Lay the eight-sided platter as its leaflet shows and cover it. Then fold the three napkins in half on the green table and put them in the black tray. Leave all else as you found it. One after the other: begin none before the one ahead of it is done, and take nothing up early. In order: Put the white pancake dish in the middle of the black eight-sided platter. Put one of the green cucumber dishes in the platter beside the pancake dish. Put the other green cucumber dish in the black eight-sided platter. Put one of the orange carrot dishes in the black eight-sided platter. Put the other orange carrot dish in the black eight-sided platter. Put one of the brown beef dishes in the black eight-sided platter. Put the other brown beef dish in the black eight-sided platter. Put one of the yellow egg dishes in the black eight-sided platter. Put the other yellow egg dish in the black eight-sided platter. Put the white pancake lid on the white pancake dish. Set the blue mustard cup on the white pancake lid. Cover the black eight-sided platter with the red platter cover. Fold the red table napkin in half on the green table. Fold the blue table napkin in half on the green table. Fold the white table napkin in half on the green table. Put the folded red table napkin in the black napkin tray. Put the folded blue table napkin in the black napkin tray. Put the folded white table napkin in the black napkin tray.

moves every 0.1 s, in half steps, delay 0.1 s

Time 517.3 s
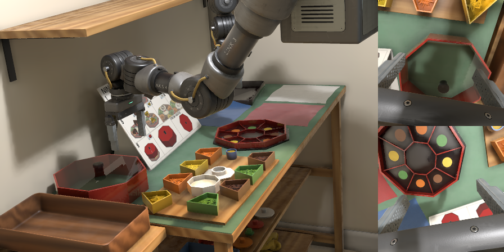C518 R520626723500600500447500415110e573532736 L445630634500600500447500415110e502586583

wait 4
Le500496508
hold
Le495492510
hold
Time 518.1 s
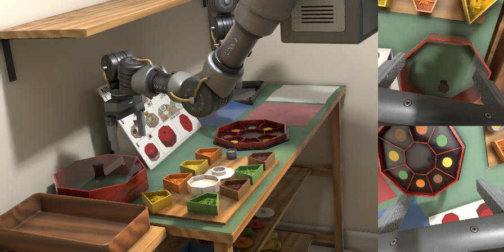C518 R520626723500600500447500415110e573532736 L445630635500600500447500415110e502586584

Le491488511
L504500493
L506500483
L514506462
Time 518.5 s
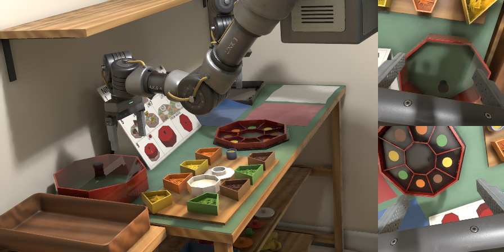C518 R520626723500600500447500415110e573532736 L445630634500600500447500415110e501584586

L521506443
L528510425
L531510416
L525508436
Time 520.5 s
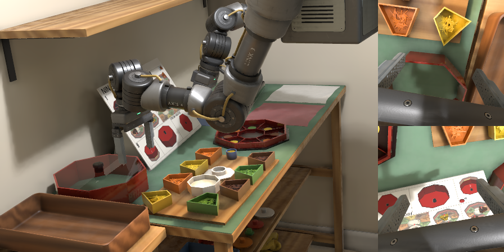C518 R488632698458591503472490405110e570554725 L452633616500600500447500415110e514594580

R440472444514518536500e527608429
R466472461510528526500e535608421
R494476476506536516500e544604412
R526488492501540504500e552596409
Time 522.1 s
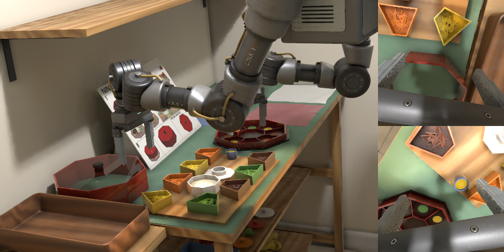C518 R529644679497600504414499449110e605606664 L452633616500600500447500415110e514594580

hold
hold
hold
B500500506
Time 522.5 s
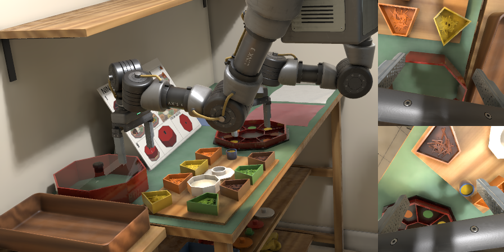C518 R532645677500600500413500450110e606607663 L452633615500600500447500415110e514594580

B500500518
B500500533
R497500497 L499500496 B500500546
B500500557
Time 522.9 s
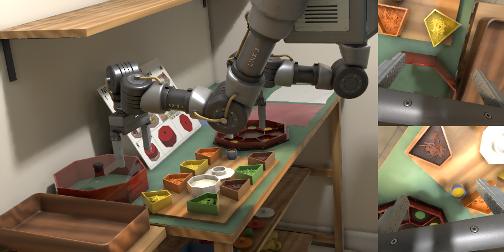C518 R527645673500600500417500445110e603607664 L451633607500600500452500412110e515594577

L499502496 B500500566
R499498498 B500500573
L502500499 B500500578
B500500579
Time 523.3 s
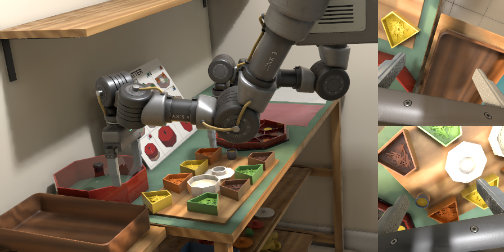C518 R511645658500600500429500430110e589607664 L450633578500600500470500405110e519594562

B500500577
B500500572
B500500566
B500500556
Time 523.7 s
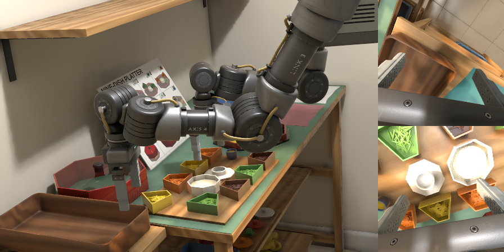C518 R498645638500600500446500416110e572607660 L456633546500600500492500400110e527594545

B500500546
B500500533
R502500502 B500500519
L499500504
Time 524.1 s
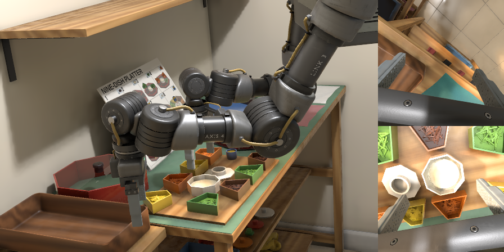C518 R493645625500600500456500410110e563607656 L462633529500600500504500400110e533594536

R501500504
hold
R500500502
hold
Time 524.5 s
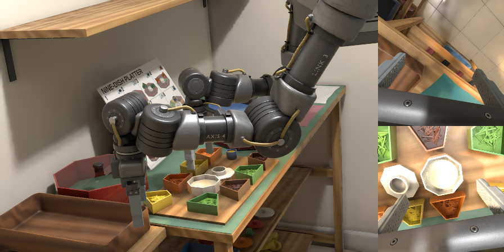C518 R493645626500600500457500410110e562607656 L462633529500600500504500400110e534594536

hold
hold
hold
R500506500
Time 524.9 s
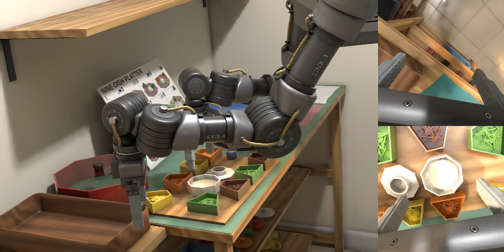C518 R493645625500600500457500410110e562607656 L462633529500600500504500400110e534594536

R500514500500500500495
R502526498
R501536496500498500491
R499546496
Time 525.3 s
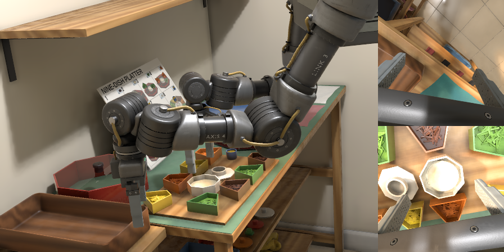C518 R493649625500600500457500410101e563607656 L462633529500600500504500400110e534594536

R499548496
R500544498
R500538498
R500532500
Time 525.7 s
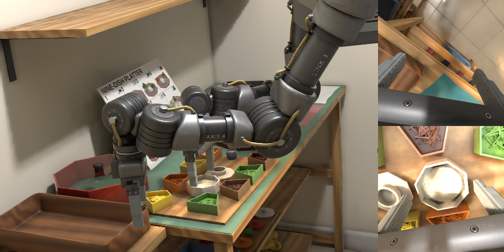C518 R493658625500600500457500410101e565607653 L462633529500600500504500400110e534594536

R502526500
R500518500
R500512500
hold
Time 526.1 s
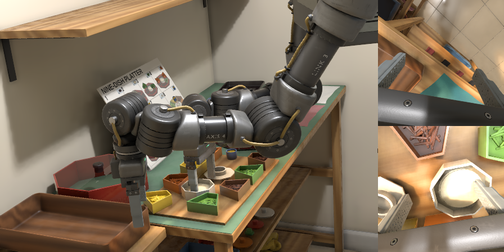C518 R493663624500600500458500409101e566607651 L462633529500600500504500400110e534594536

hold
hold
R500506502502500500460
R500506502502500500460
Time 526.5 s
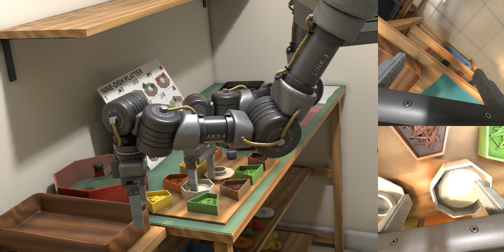C518 R493663624499600499458499409101e566607651 L462633529500600500504500400110e534594535

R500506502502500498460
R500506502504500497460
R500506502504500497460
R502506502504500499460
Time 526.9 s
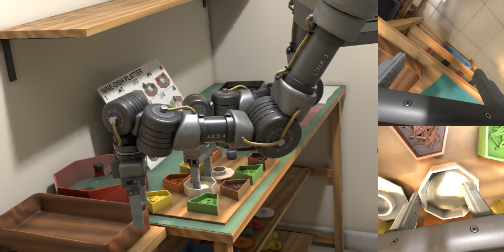C518 R493663624499600499458499409062e566607651 L462633529500600500504500400110e534594535

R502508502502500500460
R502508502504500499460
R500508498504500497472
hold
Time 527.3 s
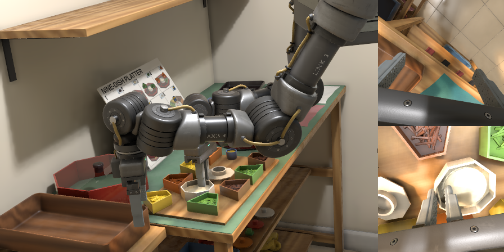C518 R493663625499600499458499409005e567607651 L463633529500600500504500400110e534594536

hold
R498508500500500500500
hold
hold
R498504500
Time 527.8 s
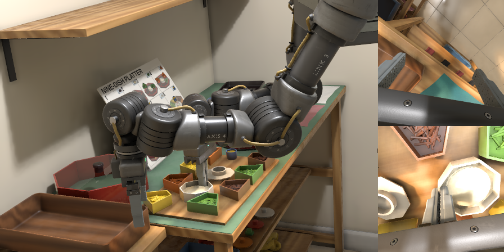C518 R493663624500600500457500409002e566607651 L462633529500600500504500400110e534594535

R498500500
R498490500
R500478500
R500468500
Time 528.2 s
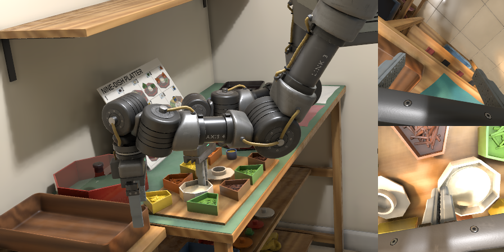C518 R493662624500600500458500409002e566607652 L462633529500600500504500400110e534594536

R502466500
R500466500
R500470500
R500480500
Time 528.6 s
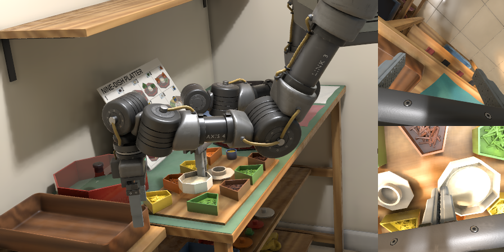C518 R493656624499600500457500409002e565607654 L462633529500600500504500400110e534594536

R500486500
hold
hold
hold
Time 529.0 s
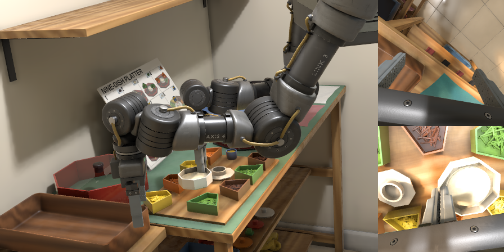C518 R493653625500600500458500409002e564607654 L462633529500600500504500400110e534594536

R503500510500504500500
R509500521500508500500
R520500541500514500500
R531500560498520500500
R540500577498526500500
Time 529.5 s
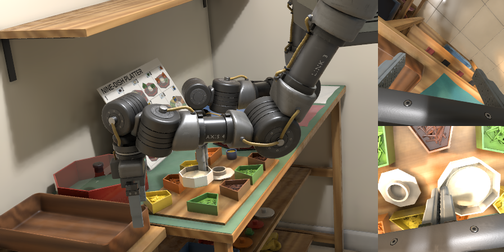C518 R495653629500600500453500412002e567607656 L462633529500600500504500400110e534594536

R543500585500528500500
R545502588502530500500
R543502589502530500500
R543502589500530500500
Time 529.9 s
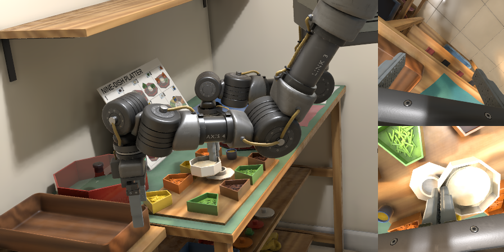C518 R503653645499600500437499423002e578607662 L462633529500600500504500400110e534594536

R543500587500530500500
R545500586500530500500
R543500587502530500500
R543502587502530500500
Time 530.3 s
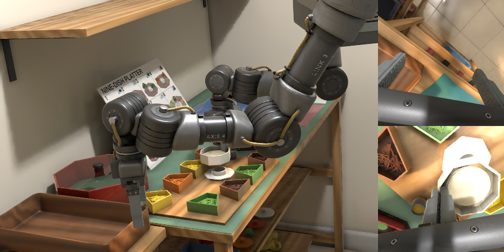C518 R511653661499600499423499436002e588606663 L462633529500600500504500400110e534594536

R543502587500530500500
R543502587500530500500
R543500587500530500500
R543500587502530498500
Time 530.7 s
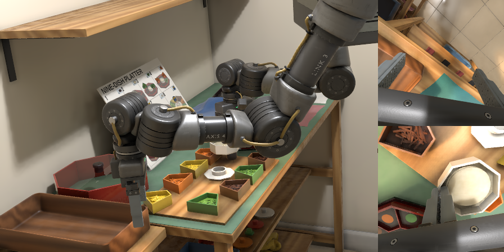C518 R521653681499600499410499456002e594606661 L462633529500600500504500400110e534594536

R543500587500532498500
R543502589500532500500
R543502587500530500500
R543500589502530500500
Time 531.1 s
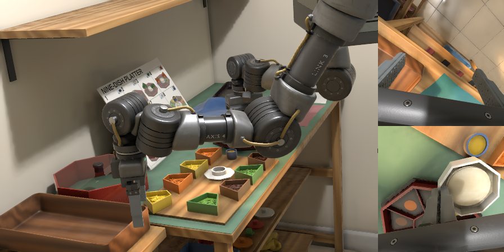C518 R530653699499600499403499477002e593606659 L462633529500600500504500400110e534594536

R541500587502530500500
R541502585500530500500
R538504579500528500500
R532508564500522500500
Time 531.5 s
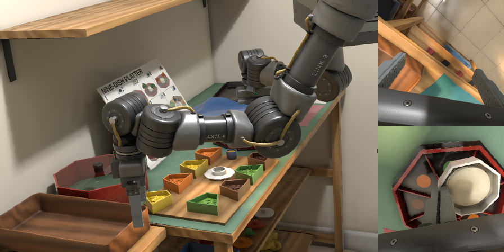C518 R539654717499600500400499498002e588606662 L462633529500600500504500400110e534594536

R523514549502516500500
R512520529502510500500
R506522513
R500516502
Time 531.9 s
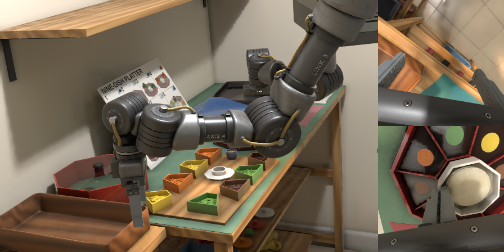C518 R544657728499600500401499511002e583607665 L462633529500600500504500400110e534594536

R500510500
R500504498500500500500
hold
R500500500
